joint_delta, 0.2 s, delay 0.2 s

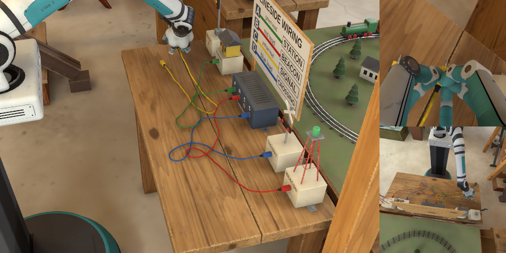R joints -24 63 71 58 42 1, 665 418 71, 4 63 -78, 94 -29 -19, 8, tips 0 -11 140, 4 -2 136, 7 8 139, -2 14 141, -11 -9 141. Torso joints 753. Base. Camera 293 -1124 997, 20 73 -65, 96 -27 0

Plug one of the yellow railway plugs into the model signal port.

R447463583675264572498t500515490i485505487m485481481r511474478l524518477 B500500500
